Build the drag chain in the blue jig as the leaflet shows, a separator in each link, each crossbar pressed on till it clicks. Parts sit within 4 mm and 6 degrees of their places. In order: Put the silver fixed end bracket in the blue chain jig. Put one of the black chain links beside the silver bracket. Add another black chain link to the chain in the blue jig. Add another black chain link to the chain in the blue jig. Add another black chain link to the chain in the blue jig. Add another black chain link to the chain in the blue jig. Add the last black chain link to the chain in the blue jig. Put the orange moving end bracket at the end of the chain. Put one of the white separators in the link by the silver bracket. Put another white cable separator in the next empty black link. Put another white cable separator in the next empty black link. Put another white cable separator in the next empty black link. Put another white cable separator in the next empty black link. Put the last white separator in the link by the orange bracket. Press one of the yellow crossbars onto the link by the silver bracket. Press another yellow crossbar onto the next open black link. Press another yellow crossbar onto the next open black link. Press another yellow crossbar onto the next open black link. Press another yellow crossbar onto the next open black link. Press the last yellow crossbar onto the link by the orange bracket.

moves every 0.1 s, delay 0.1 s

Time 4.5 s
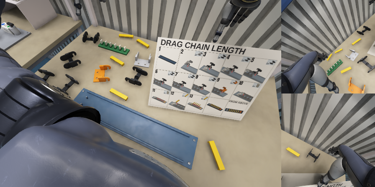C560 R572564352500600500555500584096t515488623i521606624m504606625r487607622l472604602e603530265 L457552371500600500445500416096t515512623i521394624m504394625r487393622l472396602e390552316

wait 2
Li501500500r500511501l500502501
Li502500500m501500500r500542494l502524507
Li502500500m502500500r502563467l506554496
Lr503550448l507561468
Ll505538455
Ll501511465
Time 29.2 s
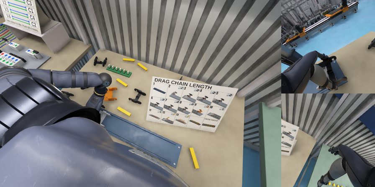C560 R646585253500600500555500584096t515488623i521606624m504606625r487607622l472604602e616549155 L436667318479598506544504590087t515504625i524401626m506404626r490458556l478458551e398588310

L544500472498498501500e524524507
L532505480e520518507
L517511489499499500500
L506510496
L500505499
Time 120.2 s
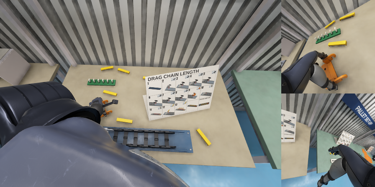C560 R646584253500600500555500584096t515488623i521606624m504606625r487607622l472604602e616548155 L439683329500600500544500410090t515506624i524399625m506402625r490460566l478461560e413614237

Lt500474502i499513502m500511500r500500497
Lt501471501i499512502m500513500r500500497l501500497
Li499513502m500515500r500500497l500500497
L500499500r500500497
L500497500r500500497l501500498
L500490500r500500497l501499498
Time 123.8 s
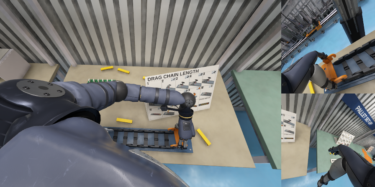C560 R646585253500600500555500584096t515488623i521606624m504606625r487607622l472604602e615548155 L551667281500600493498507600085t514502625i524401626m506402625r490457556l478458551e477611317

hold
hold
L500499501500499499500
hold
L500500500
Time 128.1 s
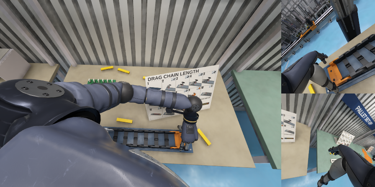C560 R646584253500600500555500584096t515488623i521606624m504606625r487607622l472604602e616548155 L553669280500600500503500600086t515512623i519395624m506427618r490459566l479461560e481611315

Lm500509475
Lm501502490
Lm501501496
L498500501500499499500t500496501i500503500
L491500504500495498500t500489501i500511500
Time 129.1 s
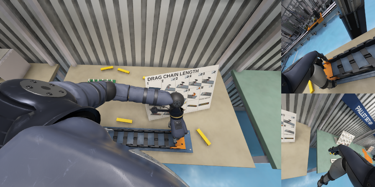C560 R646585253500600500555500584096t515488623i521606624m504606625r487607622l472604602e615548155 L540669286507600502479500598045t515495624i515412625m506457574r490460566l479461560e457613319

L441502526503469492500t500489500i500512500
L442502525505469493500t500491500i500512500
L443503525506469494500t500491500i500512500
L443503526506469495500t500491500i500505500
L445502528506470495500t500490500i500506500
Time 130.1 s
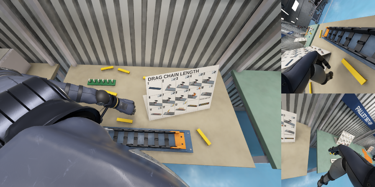C560 R646584253500600500555500584096t515488623i521606624m504606625r487607622l472604602e616548155 L480670324510594532404501529003t516468623i516443624m507457573r490460565l479461559e390575308

L480499540501495500500t499503502i499495502m500500501r500500501l500500501
L488500524501497500500t499502501i499496501m500500501r500500501l500500501
L492500514501498500500t499508503i498490503m500500502r500500502
L493499512t500504501m500500501r500500501l500500501
L493500512501499500500
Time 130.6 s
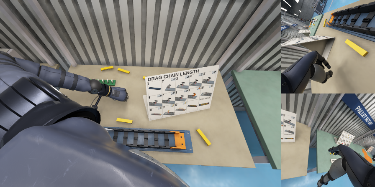C560 R646584253500600500555500584096t515488623i521606624m504606625r487607622l472604602e616548155 L472670340508593535402501522002t515466624i516441625m507457574r490460565l478461559e391567315

L493500513501498500500
L492500514i500499500
Re501499500 L492500514500499500500
L489499520500498500500
L482498533501496499500
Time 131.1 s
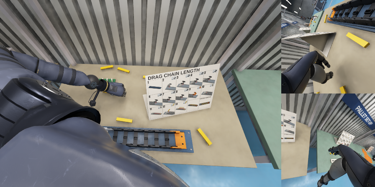C560 R646583253500600500555500584096t515488623i521606624m504606625r487607622l472604602e616546155 L467667347507593536402500519006t515468624i515438625m507457574r490460566l478461560e391564315

L479500540501495499500
L475499548501494500500
L473498554502494500500
L472498552502494500500
L475500546502494500500
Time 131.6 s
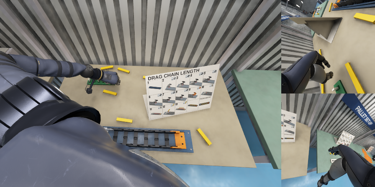C560 R646583253500600500555500584096t515488623i521606624m504606625r487607622l472604602e616546155 L456667369504592538400500510006t515468624i515438625m507457574r490460566l478461560e391569313

L483505532502495500500
L491511517
L497509506
L500503502
L500501500
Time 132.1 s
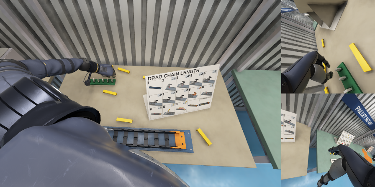C560 R646583253500600500555500584096t515488623i521606624m504606625r487607622l472604602e616546155 L448670384502592540400500503006t515468624i515438625m507457574r490460566l478461560e394578313

hold
hold
hold
L500506499500499500500
L500512498
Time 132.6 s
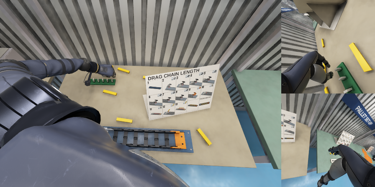C560 R646583253500600500555500584096t515488623i521606624m504606625r487607622l472604602e616546155 L448671384501591541400500502006t515468624i515438625m507457574r490460566l478461560e394578313

L500515498
L500515499
L500513500
L500510500
L501505500
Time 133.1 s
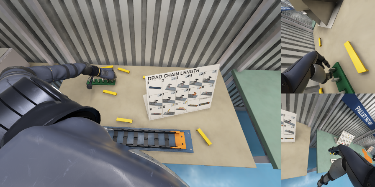C560 R646583253500600500555500584096t515488623i521606624m504606625r487607622l472604602e616546155 L448678384501591541400500502006t515468624i515438625m507457574r490460566l478461560e396584312

hold
L500500499
hold
Lt500496500i500503500
Li500504500
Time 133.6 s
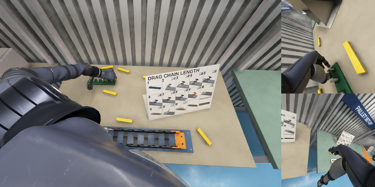C560 R646583253500600500555500584096t515488623i521606624m504606625r487607622l472604602e616546155 L448679384501591541400500502006t515468624i515438625m507457574r490460566l478461560e397585312

Lt500496500i500504500
Lt500496500i501505500
Lt500496500i501505500
Lt500496500i501505500
Lt500499500
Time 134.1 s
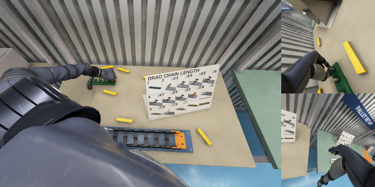C560 R646583253500600500555500584096t515488623i521606624m504606625r487607622l472604602e616546155 L448679384501591541400500502000t515463624i516445626m507457574r490460566l478461560e397585312

Lt500496498i500505498m500500499r500500499l501500499
Lt501491496i501509496m500500497r500500497l501500497
Lt501487495i502511495
Lm500500497r500500497l501500497
L500499501m500500497r500500497l501499497
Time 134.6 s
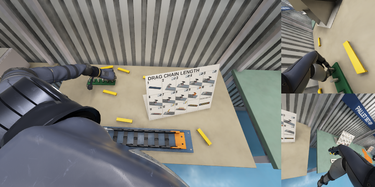C560 R646583253500600500555500584096t515488623i521606624m504606625r487607622l472604602e616546155 L448679383501591541400500502000t515461624i516446625m507456572r490460563l479461557e397585312

L500496501m500500497r500500497
L500490500m500500497r500500497l500500498
L500483497500501500500m500500497r500500497l500500498
L502473486500506500500
L503468473500513500500m500500497r500499498l500499498
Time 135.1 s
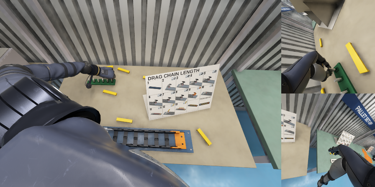C560 R646583253500600500555500584096t515488623i521606624m504606625r487607622l472604602e616546155 L448673383502591541400500504000t515461624i517446625m507456567r491460559l479460553e395582312

L505478455500520500500e484465496
L507491443500526500500e489471497
L508498438499528499500t502489496m500499498r499499499l500499499e493479498
L508500438499529499500e493487494
L507501438499529500500e493494491
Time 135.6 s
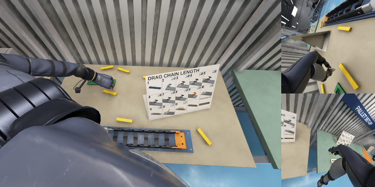C560 R646583253500600500555500584096t515488623i521606624m504606625r487607622l472604602e616546155 L452665355518591536411500545000t515461624i517446625m507456564r490459557l479459551e388565311

L507501438500529500500r500499499
L507500438500529500500
L507500438499529500500
L508500438499529500500
L508500439499529500500
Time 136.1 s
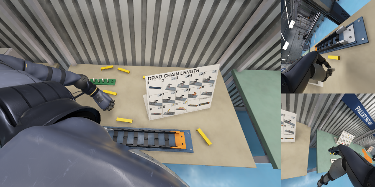C560 R646583253500600500555500584096t515488623i521606624m504606625r487607622l472604602e616546155 L457666321534591522447500585000t515461623i517446625m507455563r490458556l478459551e386560309

L508500439499528500500
L508500440500528500500
L508502444500526500500
L507506452500522500500
L505513471499514500500
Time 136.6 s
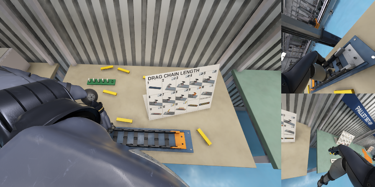C560 R646583253500600500555500584096t515488623i521606624m504606625r487607622l472604602e616546155 L462666288541591502495500600000t515461623i517446625m507455563r490458556l478459551e385568305

L502518488499506500500
L500513497
hold
L500500501500500501500
hold
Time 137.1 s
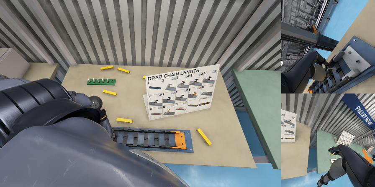C560 R646583253500600500555500584096t515488623i521606624m504606625r487607622l472604602e616546155 L463672283541591498504500600000t515461623i517446625m507455563r490458556l478459551e386579300

hold
L500500502496500501500
L501502505492499502500
L501507505492499502500
L501511503494499501500
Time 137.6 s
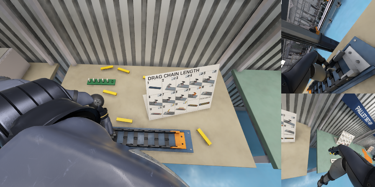C560 R646583253500600500555500584096t515488623i521606624m504606625r487607622l472604602e616546155 L463673284539592492504508600000t515461623i517446625m507455563r490458556l478459551e387581300

L500510501
L500508500
L500507499
L500507499
L500506500
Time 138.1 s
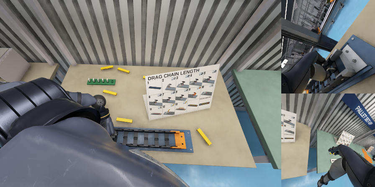C560 R646583253500600500555500584096t515488623i521606624m504606625r487607622l472604602e616546155 L463678284538592488503511599000t515461623i517446625m507455563r490458556l478459551e390587298

L500504501
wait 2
Lt502492498i501509497r500499500
Lt500497499i500503499
L500500500t500501500i500499500r500501500
Lt500502500i500498500r500501500
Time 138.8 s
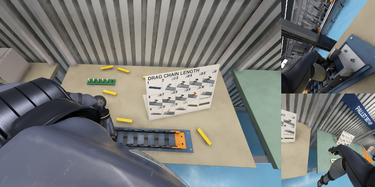C560 R646583253500600500555500584096t515488623i521606624m504606625r487607622l472604602e616546155 L463679284538592488503511599000t515462624i516445625m507455563r490457556l478459551e390588298

L500498500t500503500i500497500
L500496500t501504500i500496500
L500490500t500503500m500500501
L500484502500499500500t500502500i499496500m500501505r500502503l501502502
L496480514500493500500t500502500m500501504r500501506l500502505
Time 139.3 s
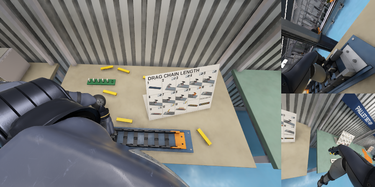C560 R646583253500600500555500584096t515488623i521606624m504606625r487607622l472604602e616546155 L463676284538592489503511599003t515466624i516441625m507455564r490458556l478459551e389586298

L493480529501486500500i499498500m500501507
L489486544501480499500r500500503
L487494554502475499500t500501501m499500505r500500502l500500502
L485498558502473500500r500500502
L485499559502473500500m500500502r500500502l501500502
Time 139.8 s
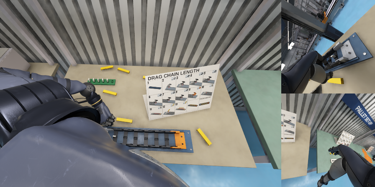C560 R646583253500600500555500584096t515488623i521606624m504606625r487607622l472604602e616546155 L458668306540592504469509595006t515468624i515438625m506457572r490460563l478461557e385571304

L486499559502472501500m500500502r500500502
L487499558502472501500r500500502l501500502
L487499559503473501500e497507491
L487499559503473501500l500500501e498510491
L487499558502472501500e501509497
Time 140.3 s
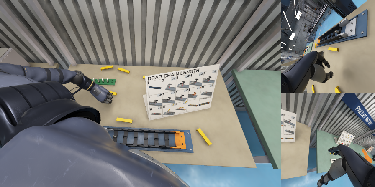C560 R646583253500600500555500584096t515488623i521606624m504606625r487607622l472604602e616546155 L449667342529592528423505563006t515468625i515438625m506457574r490460566l479461559e384569303

L487498559502472502500
L488499559501472502500
L488499559501473502500
L489499555501475502500
L490500549502478502500
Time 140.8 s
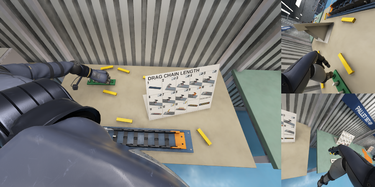C560 R646583253500600500555500584096t515488623i521606624m504606625r487607622l472604602e616546155 L442667372510592538402502522006t515468625i515438625m506457574r490460566l479461559e387574305

L494507533501484501500
L498513516501492501500
L500510504
hold
L501500499500500500500
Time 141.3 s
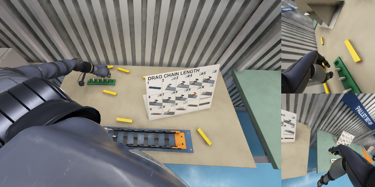C560 R646583253500600500555500584096t515488623i521606624m504606625r487607622l472604602e616546155 L439670384501591541400500502006t515468625i515438625m506457574r490460566l479461559e391581307

Le500497503
L500500500
hold
L500501500
L500506500
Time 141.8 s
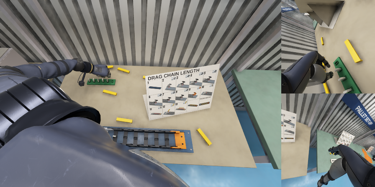C560 R646583253500600500555500584096t515488623i521606624m504606625r487607622l472604602e616546155 L439670384501591540400500502006t515468625i515438625m506457574r490460566l479461559e391580308

L500511500
L500514501
L500516501
L500514500
L500511499
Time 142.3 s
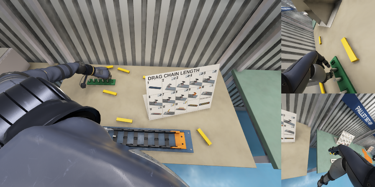C560 R646583253500600500555500584096t515488623i521606624m504606625r487607622l472604602e616546155 L439677384501591540400500502006t515468625i515438625m506457574r490460566l479461559e394586307

L500506499
hold
hold
Lt500495500i500504500
Lt500494500
Lt500494500i501505500
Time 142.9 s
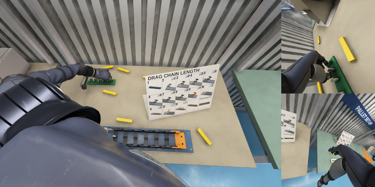C560 R646583253500600500555500584096t515488623i521606624m504606625r487607622l472604602e616546155 L439679384501591540400500502005t515467625i515439625m506457574r490460566l479461559e396588307

L500500500t500494500i501505500
Lt500494500i501505500
Lt500499500i500505500
Lt500494498i500504498m500500499
Lt501489496i501509496m500500497r500500498l500500498
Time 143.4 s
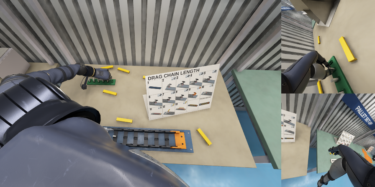C560 R646583253500600500555500584096t515488623i521606624m504606625r487607622l472604602e616546155 L439679384501591540400500502000t515461625i516444626m506457574r490460566l479461559e396588307

Lt502484494i502512495r500500497l501500497
L500499500t502486495i502512495m500500497
L500496500i502513495m500500497r500500497l501499497
L500490500m500500497r500500497
L500484498m500500497l500500498
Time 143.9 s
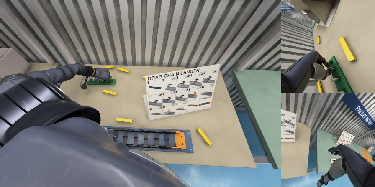C560 R646583253500600500555500584096t515488623i521606624m504606625r487607622l472604602e616546155 L439678384501591540400500502000t515459624i516445625m506457570r490460563l479461556e395588307

L503474490500504500500m500500497r500500497l500500498
L507468478500510500500e482463500
L513477462500517500500m500500497r500499497l500499498e485467499
L519491450500523500500e490477497
L521498444500526500500m500500497l500499498
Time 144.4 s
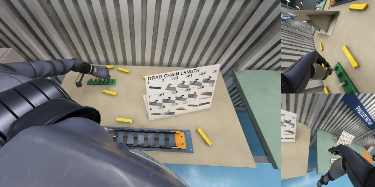C560 R646583253500600500555500584096t515488623i521606624m504606625r487607622l472604602e616546155 L443666374507591540401500516000t515459624i516445625m506456566r491460558l479460553e388573306

L520499444499526499500m500499498r499499499
L520500444499526499500
L520500445500526500500e499491502
L520501445500526500500m500499499r500499499l500499500e501493505
L520500445499525500500
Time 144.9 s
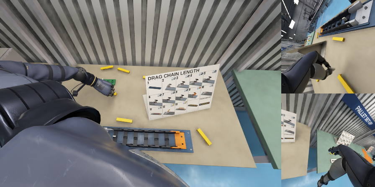C560 R646583253500600500555500584096t515488623i521606624m504606625r487607622l472604602e616546155 L456666341526591531424500564000t515459624i516445625m506455563r490458557l478459551e385566306

L520500445499525500500
L520500445499526500500
L521500445499526500500
L521499446500525500500
L521500446500525500500
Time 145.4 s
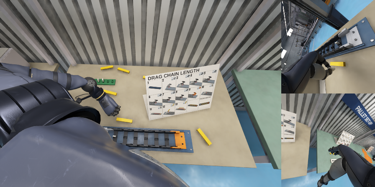C560 R646583253500600500555500584096t515488623i521606624m504606625r487607622l472604602e616546155 L466666313537591517458500591000t515459624i516445625m506454563r490458556l478458551e386570306

L521501446499525500500
L519503451499523500500
L516507459500519500500
L510513475500512500500
L504516490
